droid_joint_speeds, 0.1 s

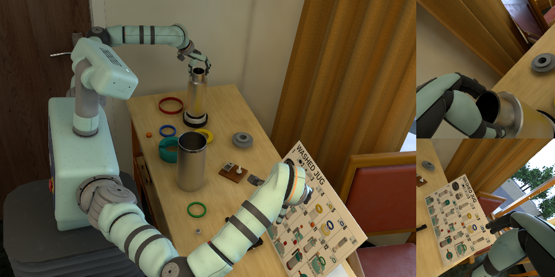R joints 74 94 -31 92 138 -101 27, 488 -385 438, 0 0 -100, 88 48 0, 81, tips 13 -10 103, 18 89 104, 3 90 105. L joints 48 96 -38 90 107 -62 30, 535 492 250, 0 0 -100, -100 0 0, 48, tips 11 -8 104, 18 -69 105, 3 -69 106. Torso joints 228. Base. Camera 15 -978 1290, 28 69 -67, 95 -31 7

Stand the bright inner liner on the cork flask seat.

[0.00, 0.00, 0.00, 0.00, 0.00, 0.00, 0.00, 0.00, 0.000, 0.000, 0.000, 0.000, 0.000, 0.000, 0.000, 0.000, 0.000, -0.03, 0.01, -0.01, 0.05, -0.04, 0.04, 0.04, 0.59, 0.000, 0.000, 0.000, 0.000, 0.000, 0.000, 0.000, 0.000, 0.000, 0.000, 0.000, 0.000, 0.00]
